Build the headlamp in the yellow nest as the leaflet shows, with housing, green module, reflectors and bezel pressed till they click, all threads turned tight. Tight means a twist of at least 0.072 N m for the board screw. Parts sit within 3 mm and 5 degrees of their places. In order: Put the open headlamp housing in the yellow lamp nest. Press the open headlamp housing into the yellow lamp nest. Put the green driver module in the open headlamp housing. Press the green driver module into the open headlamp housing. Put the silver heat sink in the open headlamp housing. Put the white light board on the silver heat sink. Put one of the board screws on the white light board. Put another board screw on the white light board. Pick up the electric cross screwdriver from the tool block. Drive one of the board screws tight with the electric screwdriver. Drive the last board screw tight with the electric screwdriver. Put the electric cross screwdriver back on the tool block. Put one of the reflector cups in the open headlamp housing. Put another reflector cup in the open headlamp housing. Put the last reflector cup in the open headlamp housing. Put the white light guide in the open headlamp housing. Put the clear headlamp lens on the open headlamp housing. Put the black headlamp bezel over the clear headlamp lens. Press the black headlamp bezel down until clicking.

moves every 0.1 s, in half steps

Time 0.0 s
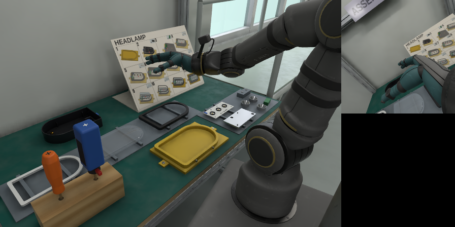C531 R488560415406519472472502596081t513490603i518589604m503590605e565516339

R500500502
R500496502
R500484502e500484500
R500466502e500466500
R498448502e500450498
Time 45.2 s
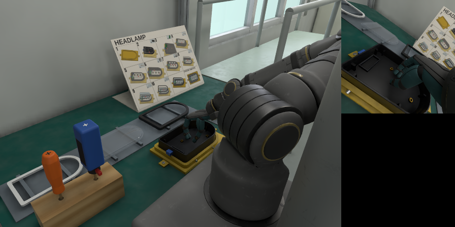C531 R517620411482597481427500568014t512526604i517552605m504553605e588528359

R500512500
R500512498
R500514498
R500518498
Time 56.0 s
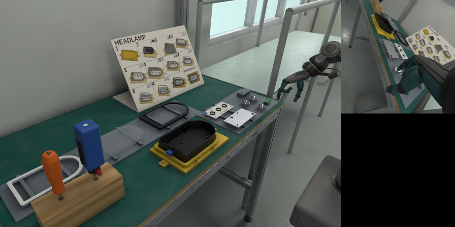C531 R613610463489599491401490507034t512507605i512572606m505537562e686568401

R486500530512452500500
R484500530514452501500
R484500530514452501500
R484498530514452501500
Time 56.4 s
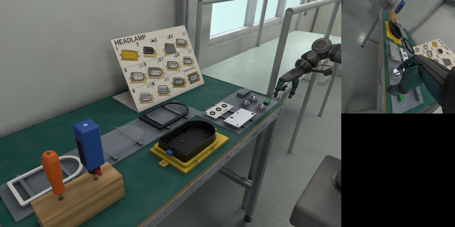C531 R611610468490599496403490479035t512507605i512572606m505537562e681572411

R486498530514452503500
R486498530514450503500
R486500530514452501500
R486500530514452501500
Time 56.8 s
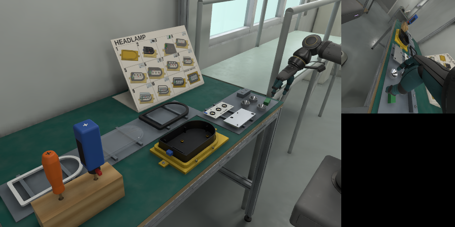C531 R609609473489599501412491453035t512507605i512572606m505537562e674575419

R486500530514452501500
R486500528514452501500
R484498528512452500500e437514541
R487498526512454500500
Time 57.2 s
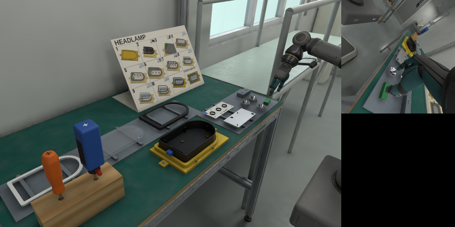C531 R607609477488599505426495433035t512507605i512572606m505537562e665576426

R487498526512458500500
R490500520510464500500
R491500517508472500500
R494500511506480501500
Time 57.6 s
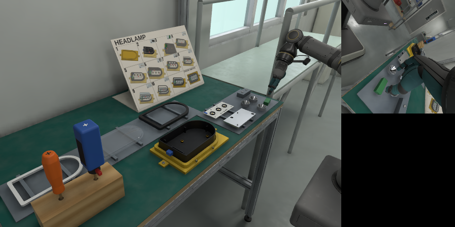C531 R605609480486599508441498419035t512507605i512572606m505537562e656577430

R500500502500500500500
hold
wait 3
R498500500498508498500
R498500498496516497500
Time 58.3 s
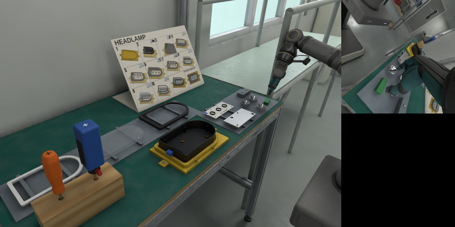C531 R605609480487599508440498420035t512507605i512572606m505537562e657577430

R499500496493528495500
R501498494491538492500
R499498494491544492500
R501498494492548490500
